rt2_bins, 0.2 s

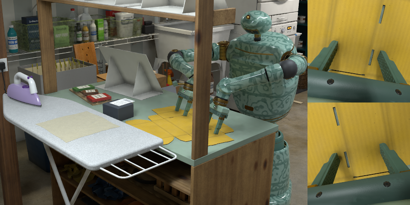R 584 -125 838, 34 -9 -94, -25 -97 0, 76. L 655 147 838, 33 -9 -94, -25 -97 0, 76. Base. Camera 2170 1444 1614, -63 -71 -31, -75 66 0

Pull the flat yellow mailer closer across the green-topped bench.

0 128 128 128 128 129 128 79 128 128 128 128 128 128 79 128 128 128
